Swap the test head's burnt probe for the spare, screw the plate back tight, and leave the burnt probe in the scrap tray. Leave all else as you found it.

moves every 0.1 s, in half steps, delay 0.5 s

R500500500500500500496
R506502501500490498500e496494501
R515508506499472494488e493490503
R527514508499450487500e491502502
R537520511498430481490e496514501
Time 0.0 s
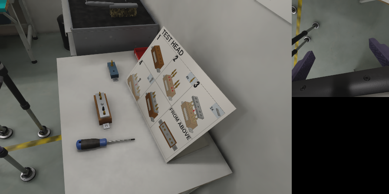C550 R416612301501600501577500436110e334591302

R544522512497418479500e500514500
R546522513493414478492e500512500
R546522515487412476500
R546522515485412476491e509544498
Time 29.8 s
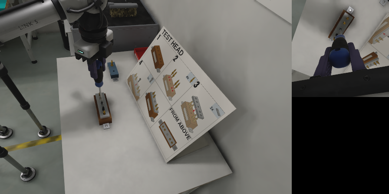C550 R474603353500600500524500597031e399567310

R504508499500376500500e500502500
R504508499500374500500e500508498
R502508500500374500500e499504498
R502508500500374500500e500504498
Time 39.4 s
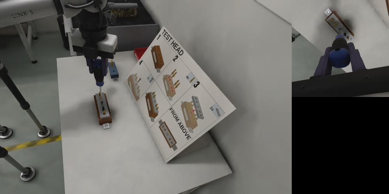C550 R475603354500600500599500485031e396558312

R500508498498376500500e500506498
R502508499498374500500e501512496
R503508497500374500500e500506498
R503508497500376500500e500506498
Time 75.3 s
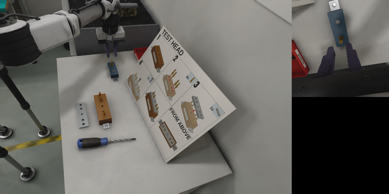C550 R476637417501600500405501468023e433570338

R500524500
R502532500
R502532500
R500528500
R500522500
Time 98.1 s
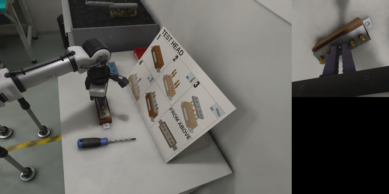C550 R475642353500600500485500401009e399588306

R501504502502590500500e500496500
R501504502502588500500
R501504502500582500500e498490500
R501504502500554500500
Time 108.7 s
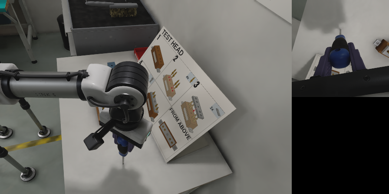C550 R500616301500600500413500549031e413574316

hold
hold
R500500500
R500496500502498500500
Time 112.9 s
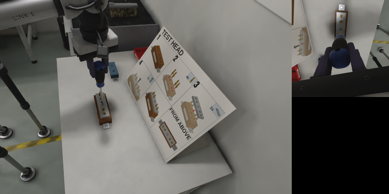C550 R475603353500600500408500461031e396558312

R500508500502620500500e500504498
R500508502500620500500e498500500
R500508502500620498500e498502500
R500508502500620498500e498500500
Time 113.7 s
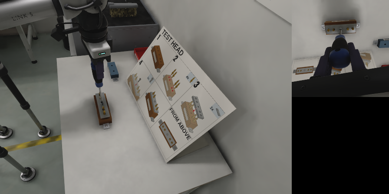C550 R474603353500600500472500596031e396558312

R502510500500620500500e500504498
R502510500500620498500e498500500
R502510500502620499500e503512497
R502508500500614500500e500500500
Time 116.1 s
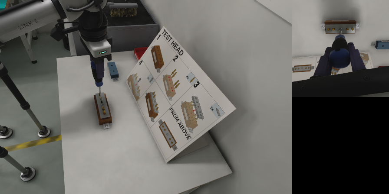C550 R475602353500600500431500572031e399566310

R502498500498378500500e500500500
R501500502498376500500e504502501
R501500502498376500500e498498500
R500502502500386500500e500496502
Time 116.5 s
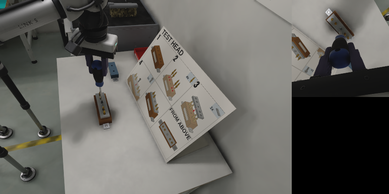C550 R475602353500600500400500494031e399566311

R500508502500426500500
R500514500500470500500
hold
R500510500
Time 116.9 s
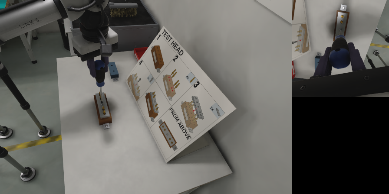C550 R475602353500600500440500420031e399566311

hold
hold
R502508499502550500500e493484503
R502508499502598500500e488470506
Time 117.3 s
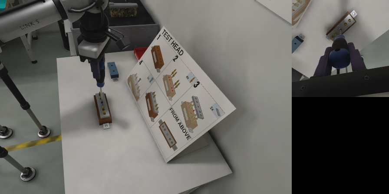C550 R475603353500600500480500402031e399566310

R500508498502622500500e486464507
R500508498500624500500e486466507
R500508498502624500500e491480504
R500508500502624500500e496494501
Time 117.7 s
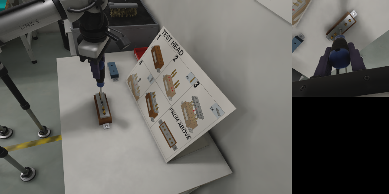C550 R475603353500600500470500405031e399565311

R500508500502626499500
R498508500500626498500e497502497
R500508500502626499500
R500508500502624499500e499508496
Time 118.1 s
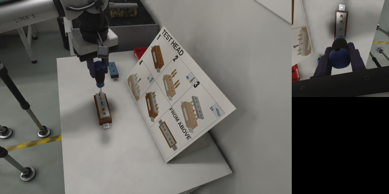C550 R475603353500600500408500461031e396558312

R500508502502624499500e498500500
R500508502500626498500e501510496
R500508502502626499500
R502508500502626499500e501508496
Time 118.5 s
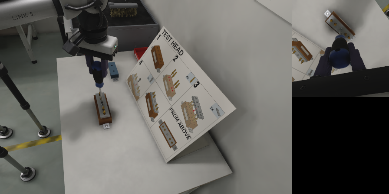C550 R475603353500600500411500545031e396557312

R501508502502624499500e498500500
R501508502500624498500e501510496
R501508502500626498500e498500500
R504508501502626499500e503508497
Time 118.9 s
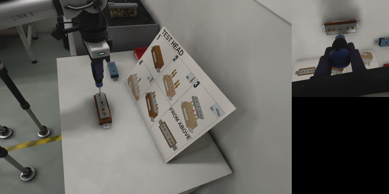C550 R474603353500600500477500597031e396558312

R504508501502626499500
R504508501500624498500e501510496
R502508500500624498500e498500500
R502508500500618498500e500508498
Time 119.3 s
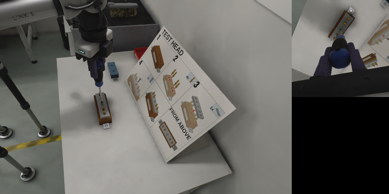C550 R474603354500600500559500581031e396558312

R502500499500578498500e503510497
R502494500500524500500
R500494498500460500500
R498494500498410500500e503516495
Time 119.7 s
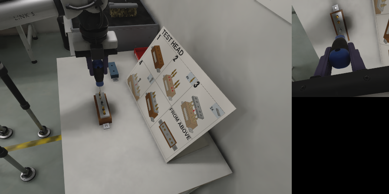C550 R475603354500600500600500507031e396558312

R498498500500384500500e505518495
R498500500500378502500
R499500498500378502500e512534493
R499500498498378500500e505514497
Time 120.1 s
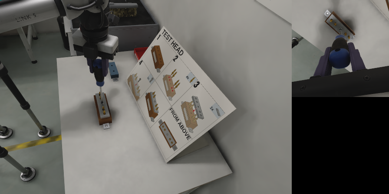C550 R475602354500600500599500485031e397560312

R499500498498378500500e498500500
R499500498498378500500e500500500
R500500498500378502500e500494502
R502500499500378502500e502502500
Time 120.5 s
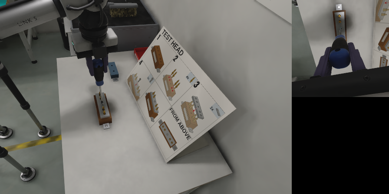C550 R475602354500600500577500564031e399566310

R500500498500378500500e498494501
R500500498500378500500e500504498
R500498498498378500500e502502500
R502500500498376500500e502502500
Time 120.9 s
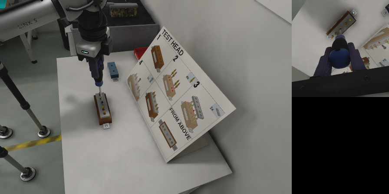C550 R475602353500600500501500600031e399566310

R504500501498376500500e504502501
R502498500500378500500e500494502
R502500500500378502500e504502501
R502500500498378500500e501496502
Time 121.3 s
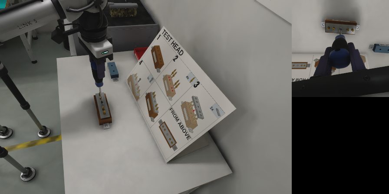C550 R475602353500600500424500565031e399566310

R502500500498378500500e502500500
R500500500498378500500e502502500
R501498502500378500500e500496502
R501500502500384500500e502502500
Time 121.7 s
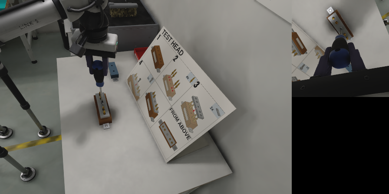C550 R475602353500600500401500484031e399566310

R500506502500426500500
R500514502500470500500
R500512500
hold
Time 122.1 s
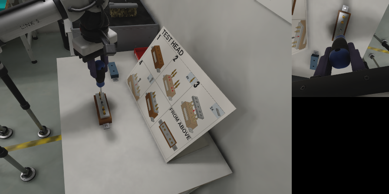C550 R476602353500600500448500414031e399566311

hold
R502510499500548500500e494490501
R502510499500598500500e489476504
R500510498502622500500e485468505
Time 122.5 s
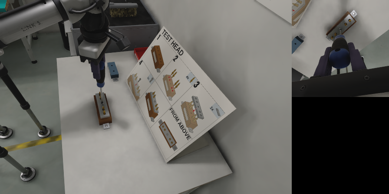C550 R475603353500600500480500402031e400568310

R500510498502624499500e484464507
R500510498502624499500e484466507
R500510500500626500500e488476506
R500510500500626500500e496494501
R500510500502624499500e495502497
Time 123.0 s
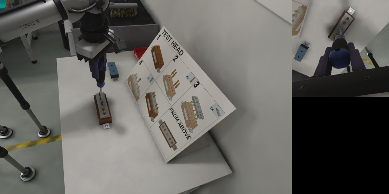C550 R476603353500600500441500419031e398563311

R500510500502624499500e497508495
R500510500502626499500e497504497
R500510502502626499500e499508496
R500510502502626499500e497502497
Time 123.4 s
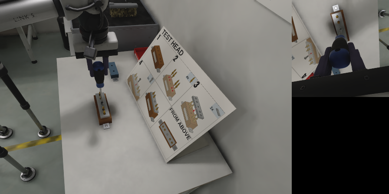C550 R475603353500600499400500493031e396558313

R501510502502624499500e499508496
R501510502502624499500e499504498
R501510502502624499500e501510496
R501510502500626498500e499504498
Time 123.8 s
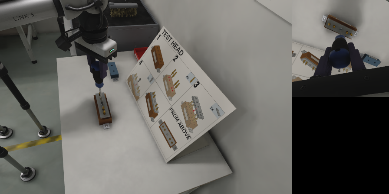C550 R475603353499600500430500572031e396558312

R502510500500626498500e501510496
R504510501502626499500e496496499
R504510501502624499500e499504498
R504510501500624498500e498498500
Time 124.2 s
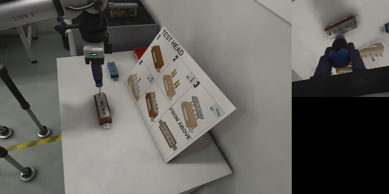C550 R475603353499600500510500600031e396558312

R504510501500626498500e501510496
R504508499500618498500e499502498
R502502499500576498500
R502494500500524498500
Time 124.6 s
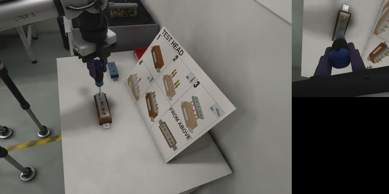C550 R475603354499600500583501556031e396557313

R500494500500460498500
R500494500500410500500e508528492
R499500498500384502500e508524494
R499500498498378501500e507520496
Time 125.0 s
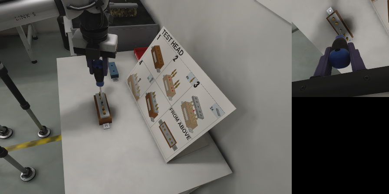C550 R475603354499600500598501478031e396557313

R498500500498378500500
R498500500500378500500e510534492
R499500498500378502500e505518495
R499500496498378501500e500500500
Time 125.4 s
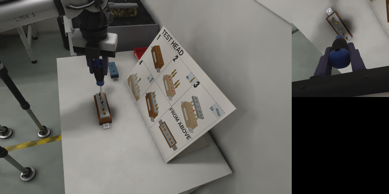C550 R475602354500600500599500515031e397561312

R500500498498378500500e500500500
R500500498500378500500e496498499
R500500498500378500500e500504498
R500500498500378500500e498492501
